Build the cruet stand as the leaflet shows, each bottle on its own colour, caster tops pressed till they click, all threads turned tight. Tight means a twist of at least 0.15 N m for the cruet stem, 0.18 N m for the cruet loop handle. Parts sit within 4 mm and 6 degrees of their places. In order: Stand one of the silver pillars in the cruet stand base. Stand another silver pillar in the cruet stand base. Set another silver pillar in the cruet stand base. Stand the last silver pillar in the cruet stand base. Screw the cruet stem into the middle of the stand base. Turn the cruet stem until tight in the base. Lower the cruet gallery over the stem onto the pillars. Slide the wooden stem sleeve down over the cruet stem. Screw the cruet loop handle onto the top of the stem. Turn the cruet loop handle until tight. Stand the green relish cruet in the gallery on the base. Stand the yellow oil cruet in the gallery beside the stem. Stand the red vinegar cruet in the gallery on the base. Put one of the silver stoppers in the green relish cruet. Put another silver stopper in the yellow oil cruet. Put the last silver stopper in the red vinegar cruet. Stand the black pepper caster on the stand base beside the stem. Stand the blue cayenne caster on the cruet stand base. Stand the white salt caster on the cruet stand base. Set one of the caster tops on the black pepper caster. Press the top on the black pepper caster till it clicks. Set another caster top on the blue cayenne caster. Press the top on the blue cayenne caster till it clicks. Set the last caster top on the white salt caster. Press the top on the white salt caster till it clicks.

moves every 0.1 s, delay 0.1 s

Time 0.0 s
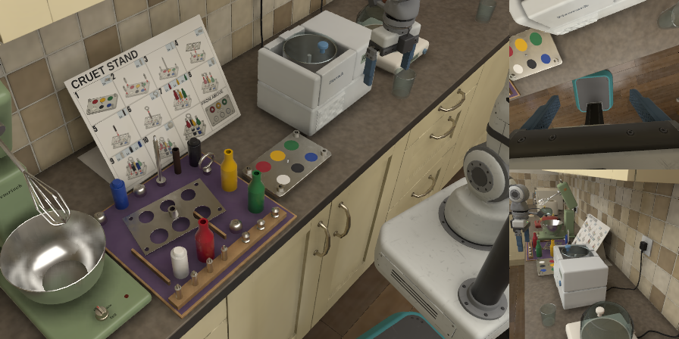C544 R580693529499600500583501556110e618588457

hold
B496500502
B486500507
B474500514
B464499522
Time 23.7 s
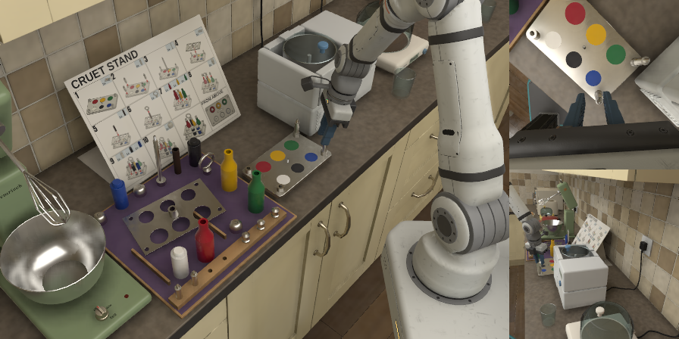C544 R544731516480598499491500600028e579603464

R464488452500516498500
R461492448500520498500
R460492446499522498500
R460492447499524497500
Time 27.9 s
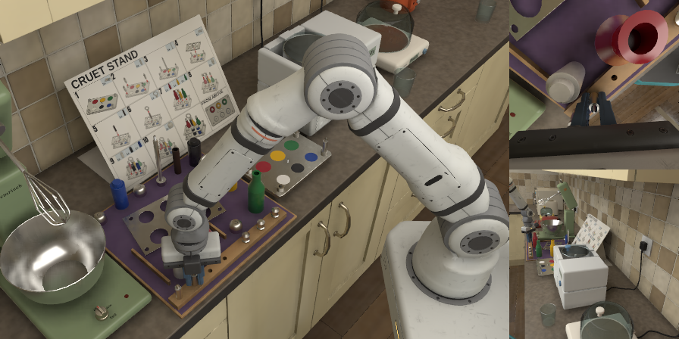C544 R471745416500600499599500513013e531614416

R501476502
R505462507500497500500
R510453514500495500500
R516453524500493500500
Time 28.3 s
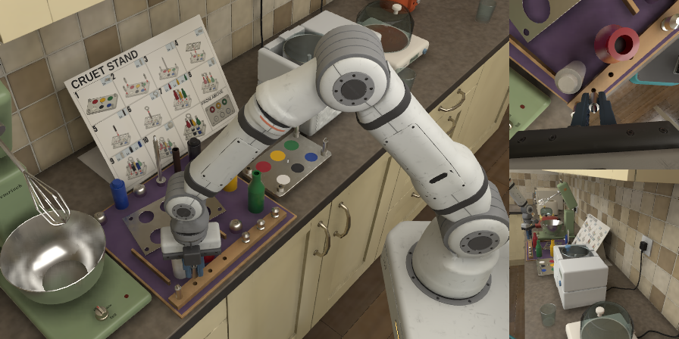C544 R472736418499600499599501515013e537610416

R523460532500491499500
R529468542500488499500
R534475549500486500500
R538482555500485500500
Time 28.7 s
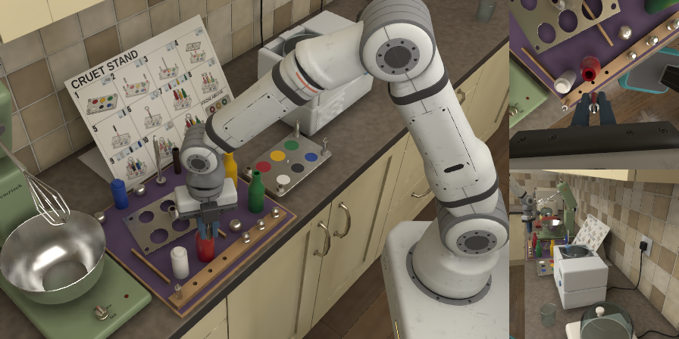C544 R480719430500600499596501528013e551600421

R539487557501484499500
R539492557501484499500
R539496557501484499500
R539502556500484499500
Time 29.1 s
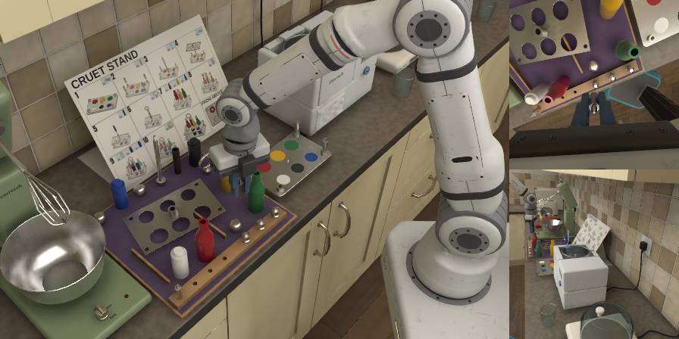C544 R496713454499600499587501549013e564595428

R537510553500485499500
R532520547501487500500
R527529541501489500500
R521540531500491499500
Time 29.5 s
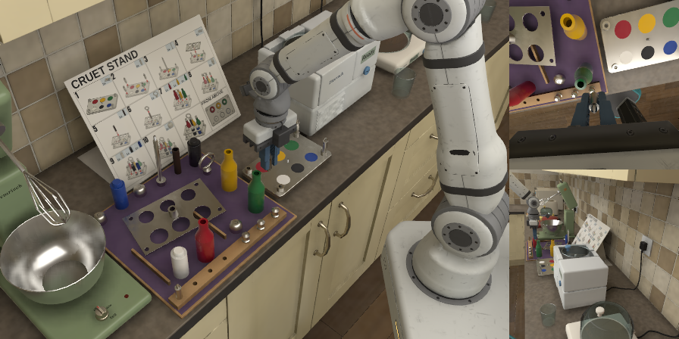C544 R511716476499600499575501566013e568595436

R515546522500493500500
R508542513501495500500
R503532505
R501518501
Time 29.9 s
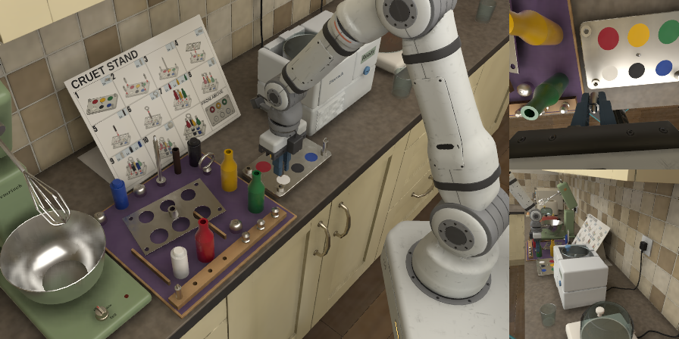C544 R518733486500600499568501574013e561601448

hold
hold
hold
hold
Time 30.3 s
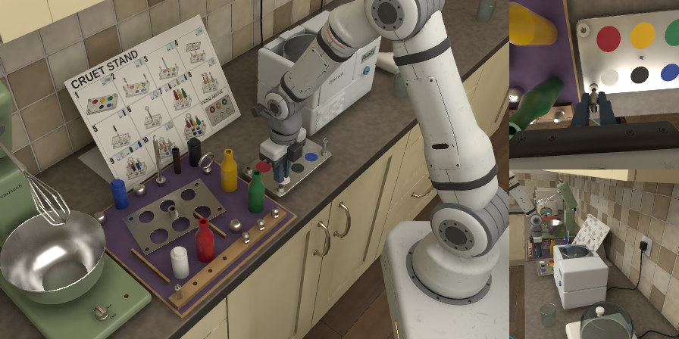C544 R518738486500600500567500574013e559603450

R500504500
R500508500
R500511500
R499510500
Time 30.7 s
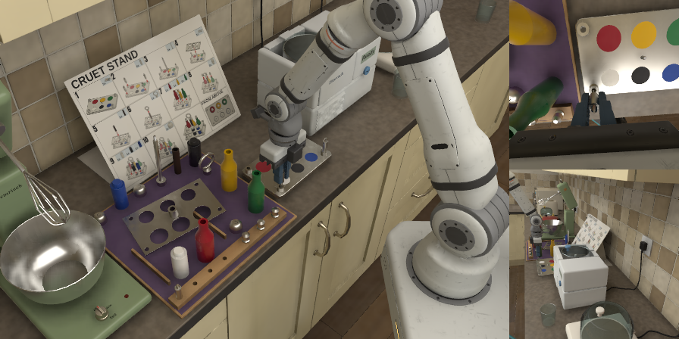C544 R518740486500600500567500574013e558604451

R500508500
R500506500
hold
hold
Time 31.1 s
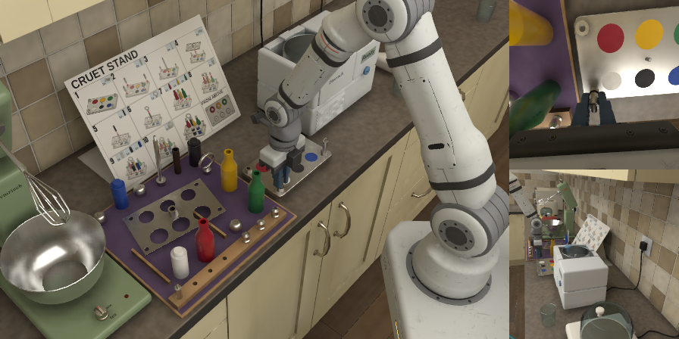C544 R518743486500600500567500574013e556606453

hold
R500500500500500500515
hold
hold
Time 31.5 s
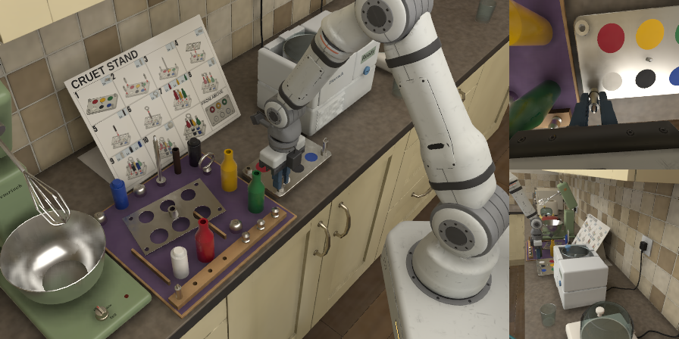C544 R518744486500600500567500574020e555606453

hold
R500493500
R500482500
R500468499
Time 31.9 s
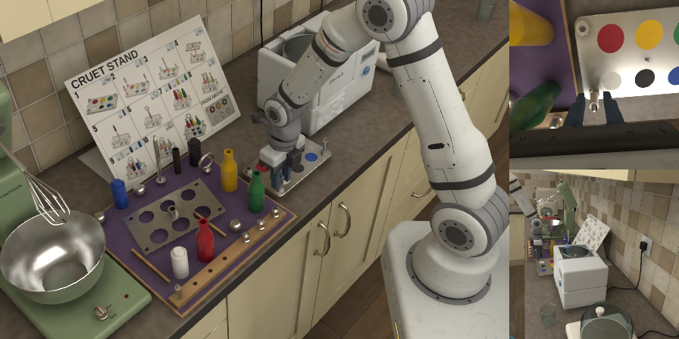C544 R518742487500600500567500574028e556606453

R499456497
R495452492
R488454483
R481463473
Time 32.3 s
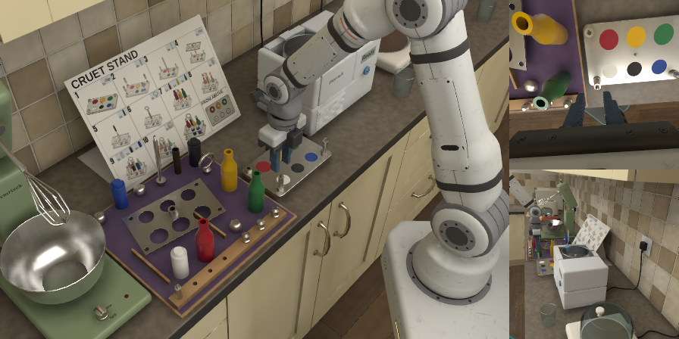C544 R516724484500600500568500574028e565599444

R475473465
R471484459
R466493453
R463499449
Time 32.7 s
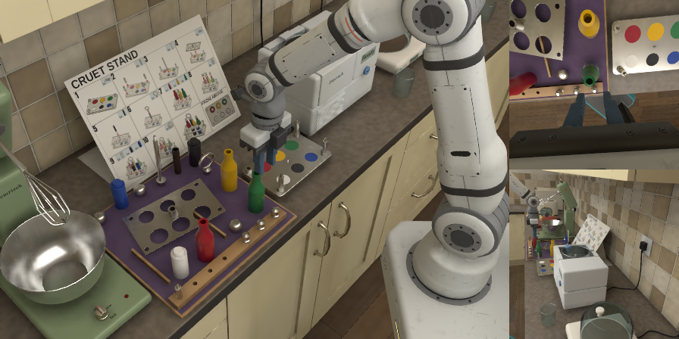C544 R505714469500600500567500574028e568595434

R462504448
R463507448500500501500
R463508448
R463508447
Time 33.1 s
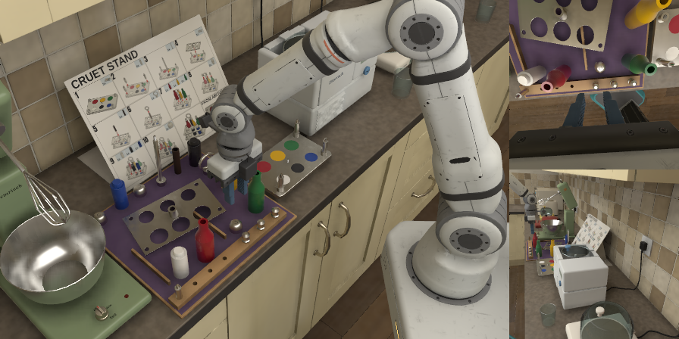C544 R490715446500600500567500574028e560596427

R462508448
R462509449
R463511449
R466516453
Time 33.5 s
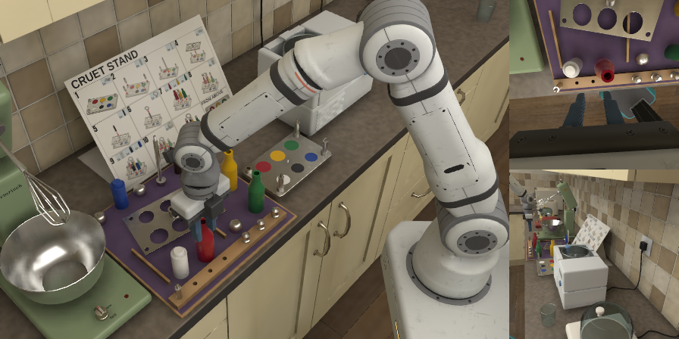C544 R475719424500600500567500574028e549601419

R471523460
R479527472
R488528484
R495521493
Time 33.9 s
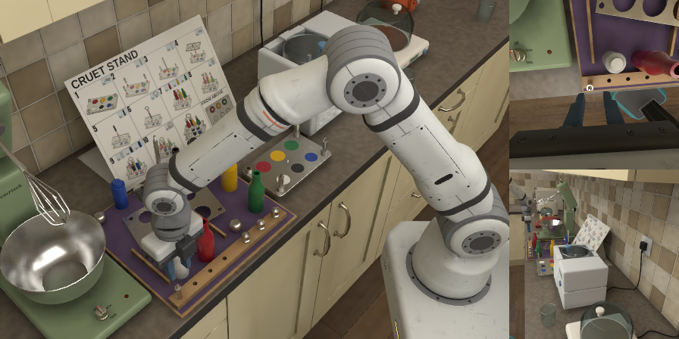C544 R464728409500600500567500574028e537609412

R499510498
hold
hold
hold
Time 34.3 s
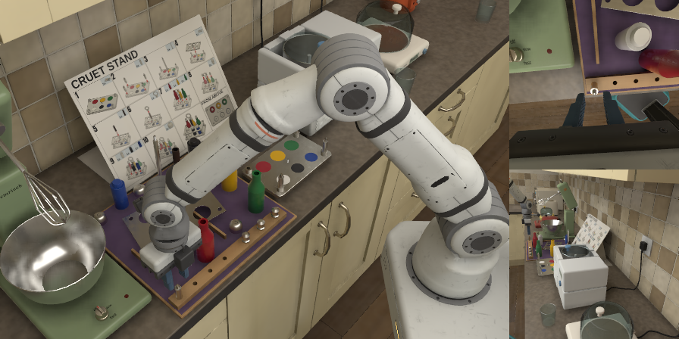C544 R464732408500600500567501574028e534612411

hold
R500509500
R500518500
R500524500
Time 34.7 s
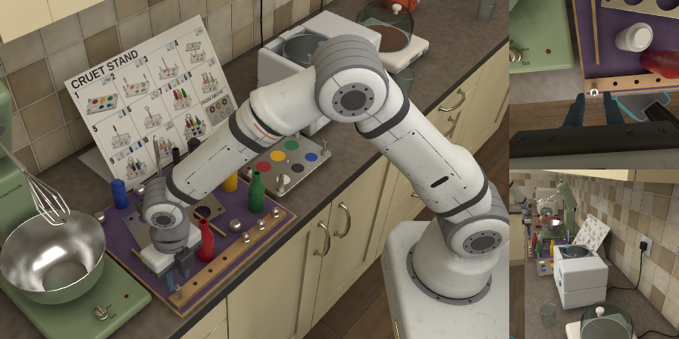C544 R464735408500600500567501574028e533612411

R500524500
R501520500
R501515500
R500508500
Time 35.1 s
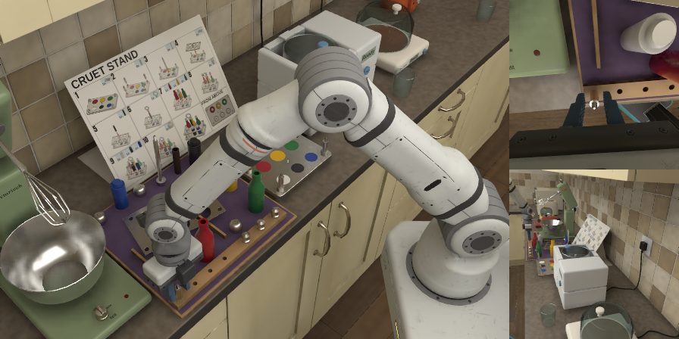C544 R464744408500600500567500574028e529617411

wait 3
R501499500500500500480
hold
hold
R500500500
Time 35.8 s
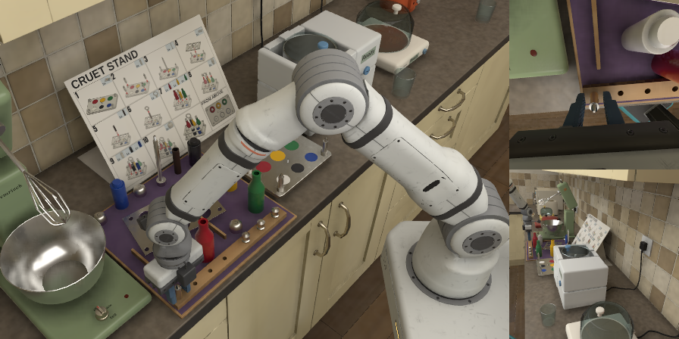C544 R464745408500600500567501574024e528618411

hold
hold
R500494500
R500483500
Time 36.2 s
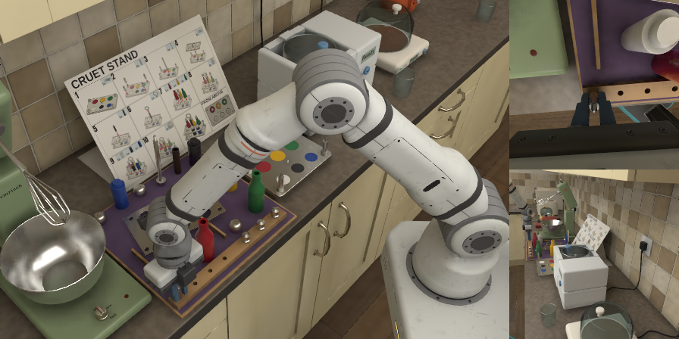C544 R464745408500600500567500574013e528618411

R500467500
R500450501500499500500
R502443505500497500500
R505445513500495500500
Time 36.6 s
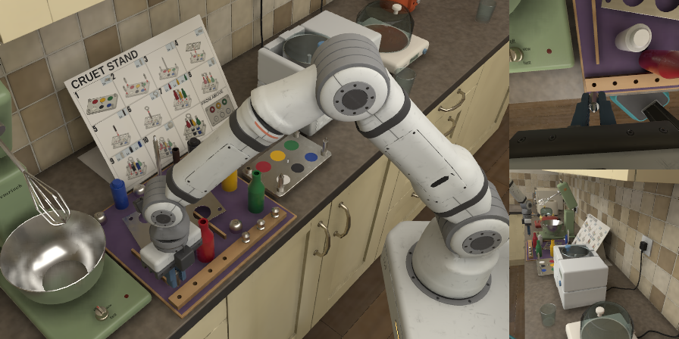C544 R464729408499600500567501575013e534612411

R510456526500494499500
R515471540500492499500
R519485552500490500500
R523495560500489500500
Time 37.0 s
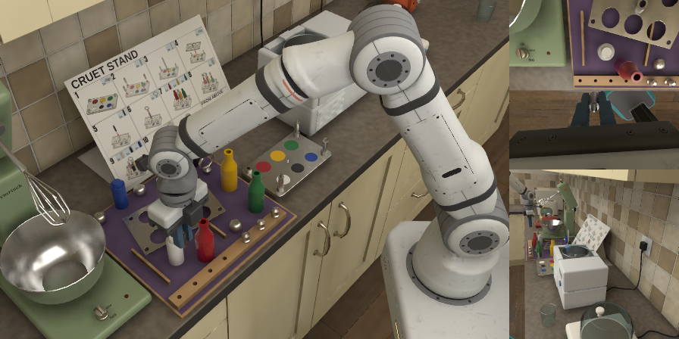C544 R468713421500600499558501581013e545603416

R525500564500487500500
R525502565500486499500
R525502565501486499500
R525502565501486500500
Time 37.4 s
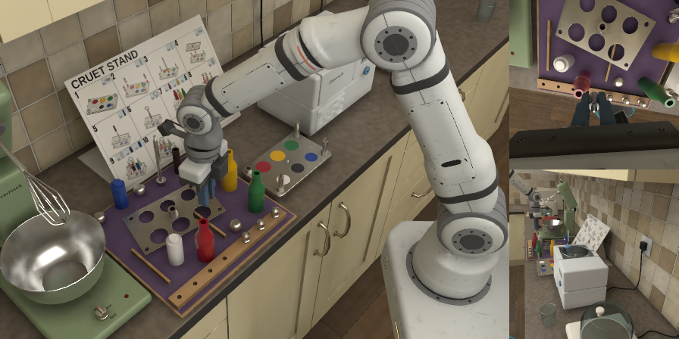C544 R478713448500600498542502591013e551601426

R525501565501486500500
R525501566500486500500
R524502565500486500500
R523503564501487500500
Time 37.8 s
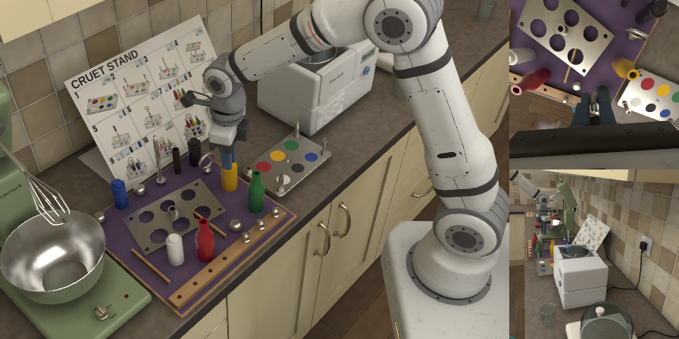C544 R488713475499600498523502597013e555601437

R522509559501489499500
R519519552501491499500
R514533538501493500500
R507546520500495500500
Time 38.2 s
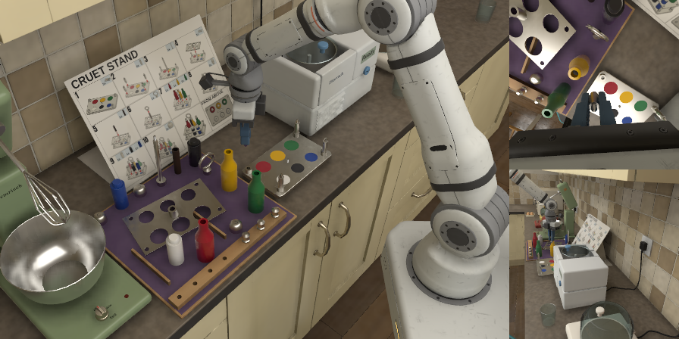C544 R497719499500600499508501600013e555605449

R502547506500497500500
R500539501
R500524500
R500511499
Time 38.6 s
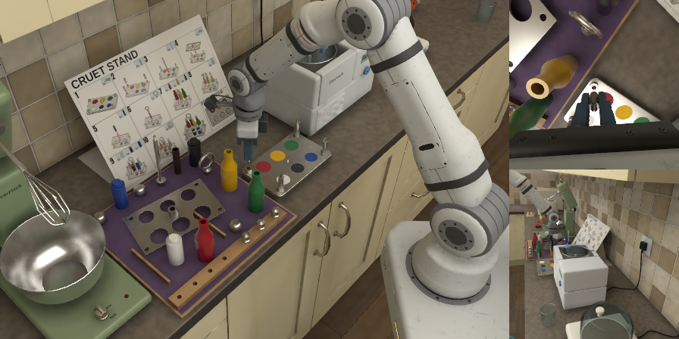C544 R498737502500600499504501600013e549612458

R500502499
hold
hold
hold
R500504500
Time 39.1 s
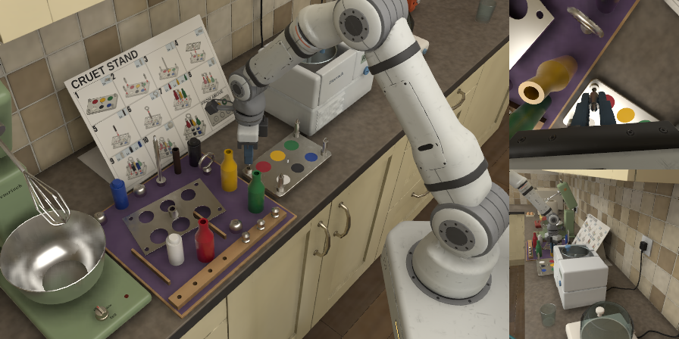C544 R498738502500600499504501600013e548614459

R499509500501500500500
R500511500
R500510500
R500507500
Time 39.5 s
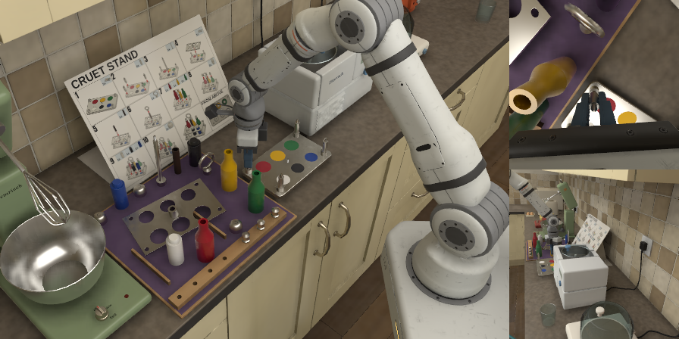C544 R498742502500600500504500600013e547615459

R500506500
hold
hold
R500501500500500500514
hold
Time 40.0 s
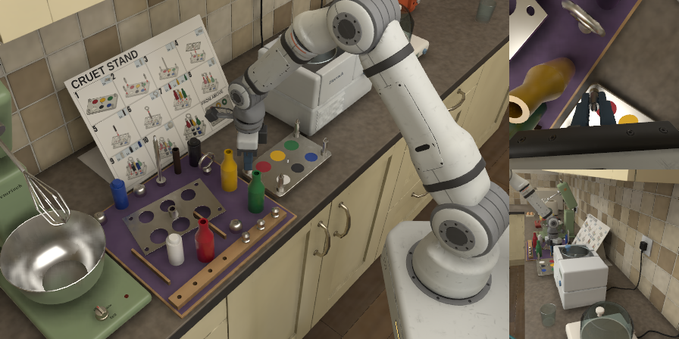C544 R498743502500600500504500600013e546616460

hold
hold
hold
hold
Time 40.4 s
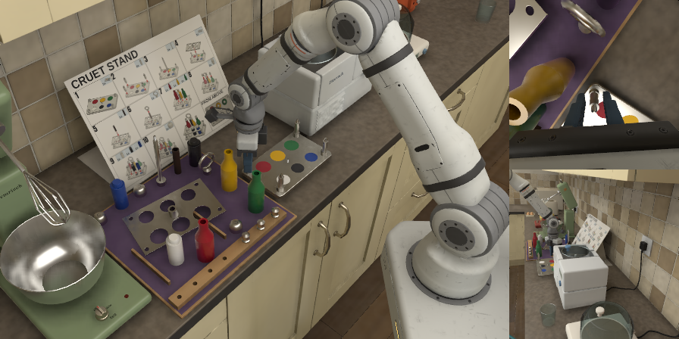C544 R498744502500600500504500600027e546616460

R500498500
R500488500
R500476500
R499464499
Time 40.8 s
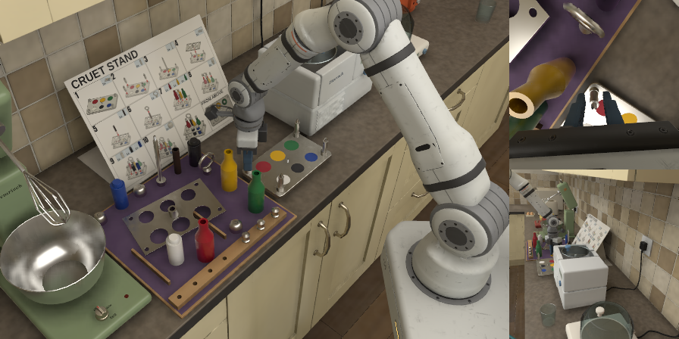C544 R498741502500600500504500600027e546616460

R496456499
R486454498
R477457496
R466463495
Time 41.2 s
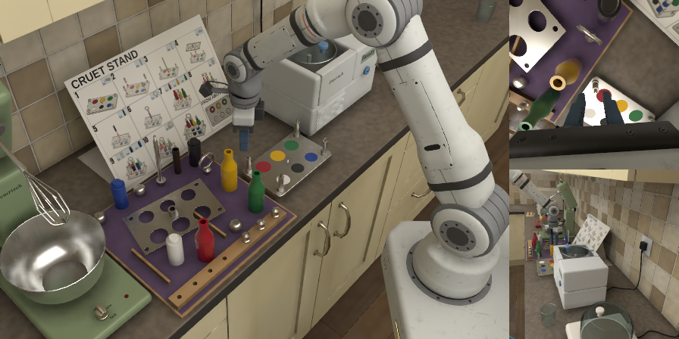C544 R494723501500600500504500600027e552609454

R458469494
R450475492
R445479491
R442482491
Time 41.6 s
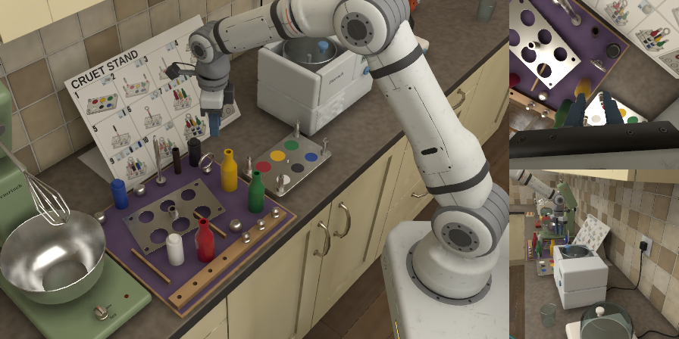C544 R476710498500600500504500600027e547610451

R441485491
R444489491
R450494492
R464503494
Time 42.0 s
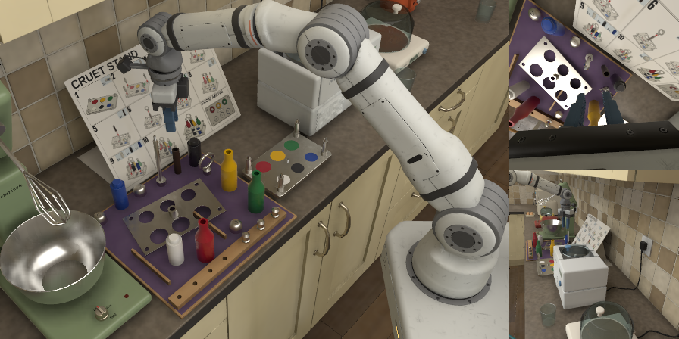C544 R452704494500600500504500600027e533622451

R479511497
R491510499
hold
hold
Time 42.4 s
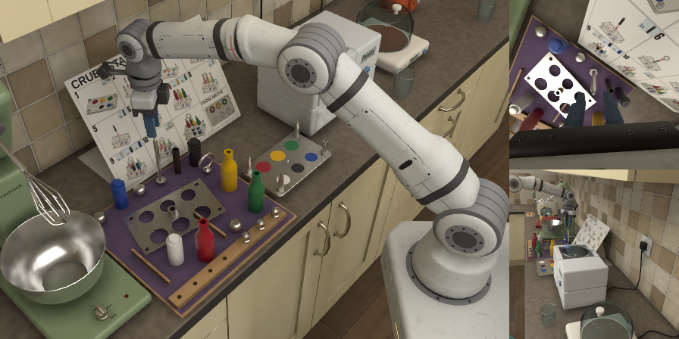C544 R444708492500600500504500600027e526631451

hold
hold
R500507500
R500515499
R500523499
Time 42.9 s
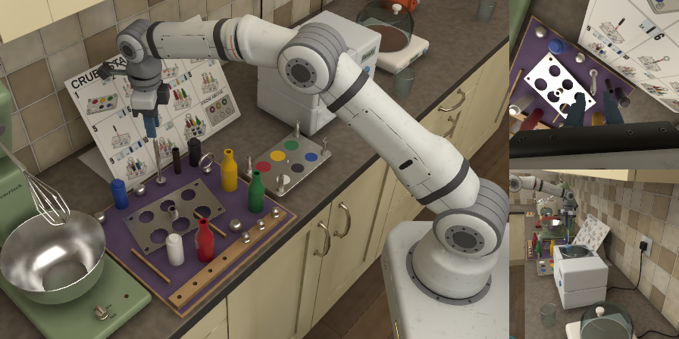C544 R444708492500600500504500600027e525631451

R500525500
R501524500
R501522500
R500518500
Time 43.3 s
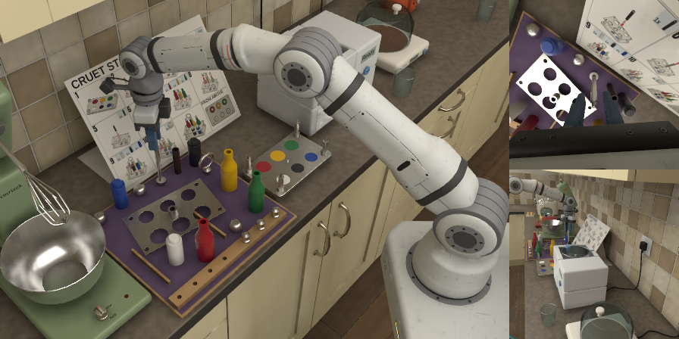C544 R444718492500600500504500600027e524633452

R500513500
R500506500
hold
R500500500
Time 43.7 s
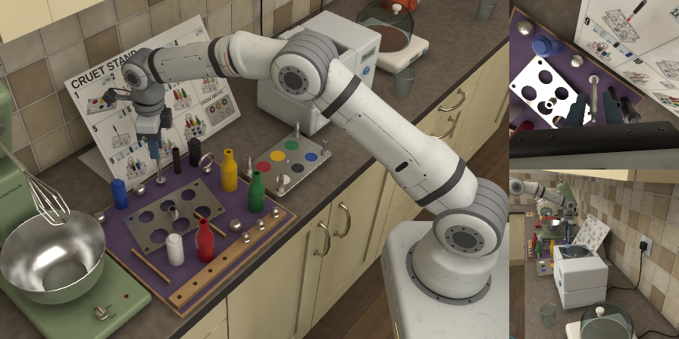C544 R444724492500600500504500600027e523635453

hold
R500500500500499500473
hold
hold
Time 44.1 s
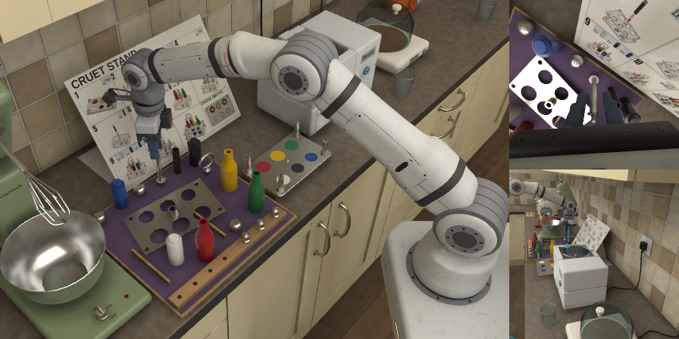C544 R444724492500600500503500600027e523635453

hold
hold
hold
R501498500
R501489500
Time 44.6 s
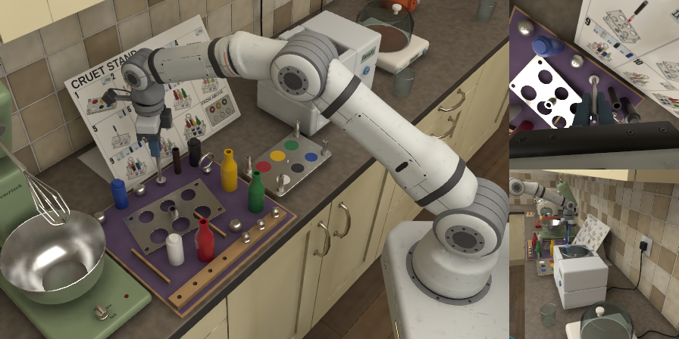C544 R444724492500600500503500600010e523635453

R500477500
R500461500500498501500
R503451501500495501500
R514452504500488500500
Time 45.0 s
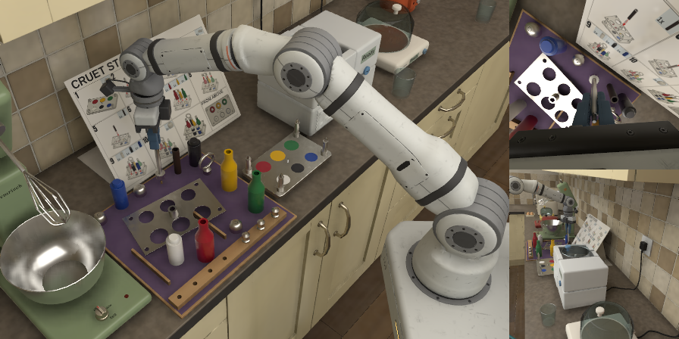C544 R444716492500600499502501600010e524632452

R527461506499481499500
R539477508499476499500
R546490510500474500500
R547500510500473500500
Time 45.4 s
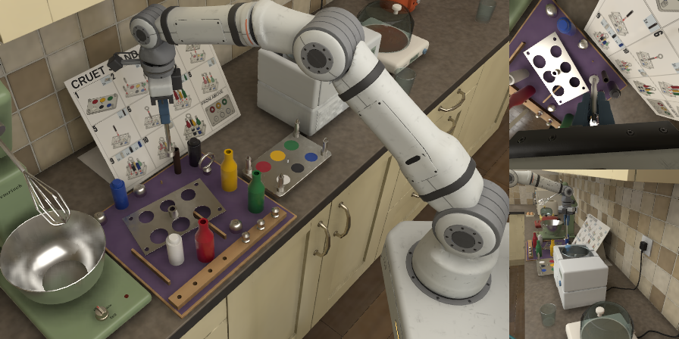C544 R453700494500600499478501597010e533621451

R545502510500473500500
R543504509500472499500
R542503509500472499500
R541503509500472499500
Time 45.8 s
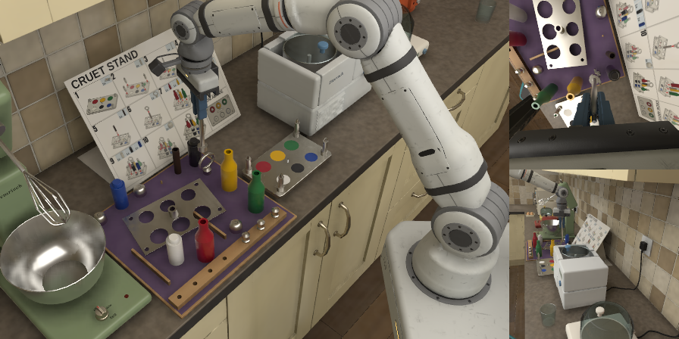C544 R472701499500600499442501581010e546611450

R541503509499472500500
R542503509499472500500
R542503509500473500500
R543503509500473499500
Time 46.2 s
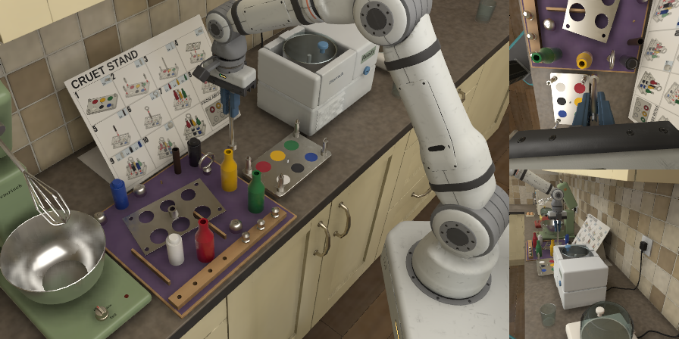C544 R490702503500600499414501552010e556605450

R545504510500472499500
R548504511500472500500
R550506511500473500500
R544514510500476500500
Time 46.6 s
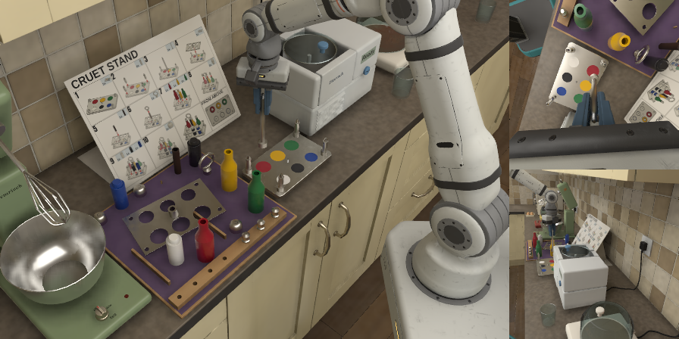C544 R509704508501600500401501515010e565600449

R535524508500481499500
R519528504500488499500
R507525501
R500514500
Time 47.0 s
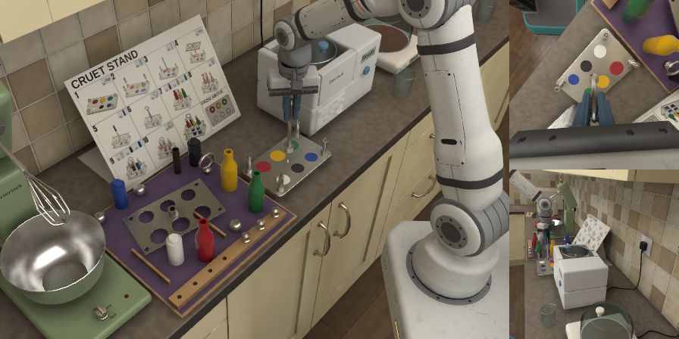C544 R523713511501600500401501487010e570600452

hold
R500499500
hold
R500500500
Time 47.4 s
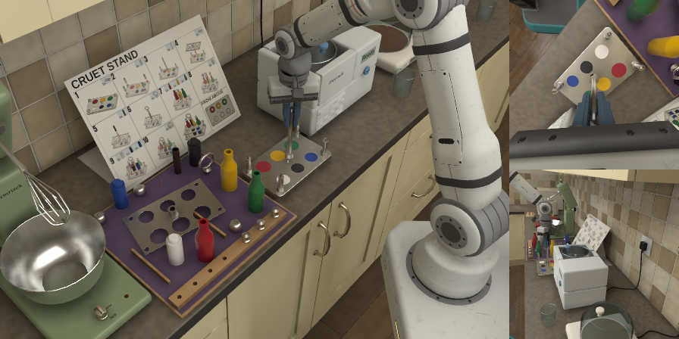C544 R523717511501600500401501486010e568601453

R500502500
R500504500500500501500
R500505500
R500505500500500501500
